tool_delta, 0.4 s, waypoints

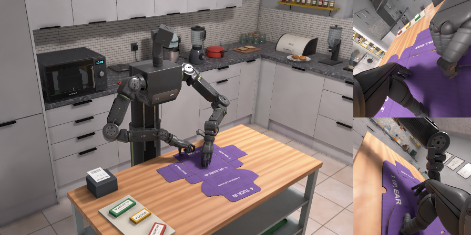R 82 1087 1816, 34 94 -2, 94 -34 -6, 31, tips 14 10 91, 13 70 92, 5 37 63, -8 34 56, -18 33 50. L 175 1094 1754, 1 100 -1, 27 1 96, 81, tips 13 11 103, 18 -89 104, 3 -92 105, -10 -90 102, -23 -87 86. Base. Camera 1107, 1 42 91, 100 -1 0

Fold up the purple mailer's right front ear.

R486492449500499500501t500500500i500500500m501500500r499500500l500500500 L502502509495501502493t500499500i500500500m503514503r500500500l500499499
